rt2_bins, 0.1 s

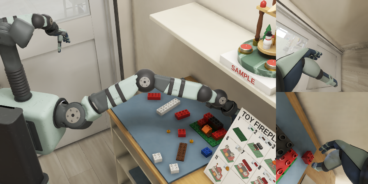R 276 -839 68, -28 -24 -93, 64 -77 0, 42, tips 13 12 105, 20 67 106, 5 66 105, -9 34 56. L 516 59 234, 0 0 -100, -100 0 0, 81, tips 13 10 103, 18 -89 104, 3 -89 105, -11 -90 102. Base. Camera -806 -761 1063, 75 25 -61, 28 -96 -5

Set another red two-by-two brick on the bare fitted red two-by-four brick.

0 128 130 118 128 128 128 123 128 128 128 128 128 128 128 128 128 128 128 128 128 128 128 128 128 128 0 128 128 128 128 128 128 128 128 128 128 128 128 128 128 128
